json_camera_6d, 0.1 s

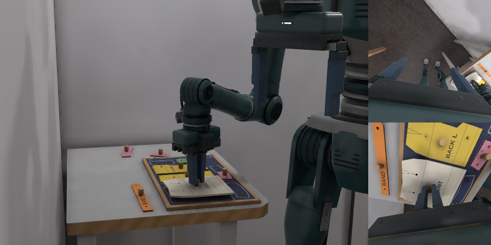R 30 132 1182, 0 98 21, 77 -14 62, 12. L 153 -31 698, 0 98 21, -67 -16 73, 110. Base. Camera 423, 0 -98 -21
{"right": {"position": [0.030, 0.132, 1.182], "rotation": [-0.633, -0.163, 0.757, 0.774, -0.137, 0.618], "gripper": 0.012}, "left": {"position": [0.153, -0.031, 0.698], "rotation": [-0.744, 0.138, -0.654, -0.669, -0.159, 0.727], "gripper": 0.110}, "base": [0.000, 0.000, 0.000]}

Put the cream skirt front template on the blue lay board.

{"right": {"position": [0.031, 0.135, 1.182], "rotation": [-0.633, -0.163, 0.757, 0.774, -0.137, 0.618], "gripper": 0.000}, "left": {"position": [0.153, -0.031, 0.698], "rotation": [-0.744, 0.138, -0.654, -0.668, -0.159, 0.727], "gripper": 0.110}, "base": [0.000, 0.000, 0.000]}
